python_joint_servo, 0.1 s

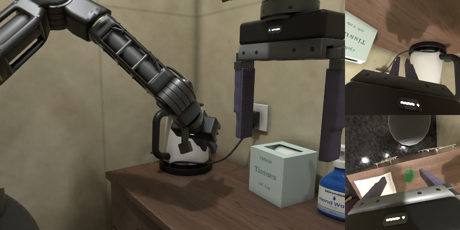R joints -86 15 -83 106 -5 74 5, 434 -199 1067, 0 0 -100, 0 100 0, 110. L joints 4 36 23 113 -110 58 118, 643 177 932, 70 36 -62, -45 90 2, 18. Torso joints 535. Camera 132 -410 1155, 54 82 -17, 83 -55 0
right.servo_j([-1.508, 0.267, -1.455, 1.842, -0.087, 1.287, 0.079])
right.gripper.move(0.110)
left.servo_j([0.062, 0.637, 0.396, 1.970, -1.920, 1.019, 2.061])
left.gripper.move(0.018)
torso.move(0.535)

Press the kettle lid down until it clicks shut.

right.servo_j([-1.507, 0.268, -1.454, 1.842, -0.087, 1.289, 0.080])
left.servo_j([0.012, 0.825, 0.344, 1.832, -1.974, 1.136, 2.196])
left.gripper.move(0.001)
